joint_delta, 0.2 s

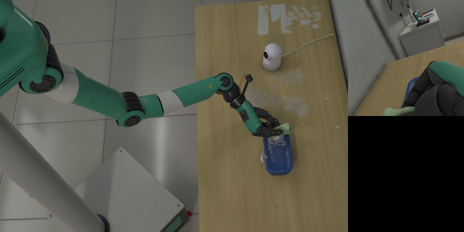R joints 22 20 62 -64 -68 155, 616 -438 829, 54 -62 -57, -75 -66 0, 0, tips 23 50 151, 26 72 154, 9 56 78. Camera -73 -866 2396, 26 42 -87, 71 -70 -13

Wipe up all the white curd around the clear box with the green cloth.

R505498496498506502500t502522491i503477490m500500501
